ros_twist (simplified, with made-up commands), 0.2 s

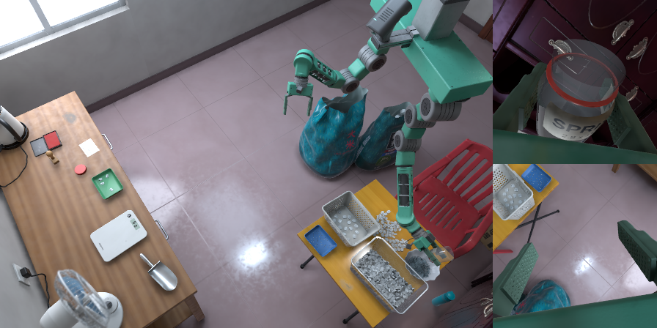R 468 -63 520, 22 52 -83, 96 -25 10, 104. L -17 711 186, -34 93 -18, -82 -38 -43, 67. Base. Camera 1022 948 1918, -15 -49 -86, -96 27 1

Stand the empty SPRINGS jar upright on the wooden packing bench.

right_twist: {linear: {x: 0.000, y: 0.000, z: 0.000}, angular: {x: 0.00, y: 0.00, z: 0.00}}
right_gripper: {position: 0.104}
left_twist: {linear: {x: 0.026, y: -0.016, z: 0.156}, angular: {x: 0.16, y: -1.17, z: 0.19}}
left_gripper: {position: 0.062}
cmd_vel: {linear: {x: 0.000, y: 0.000}, angular: {z: 0.00}}
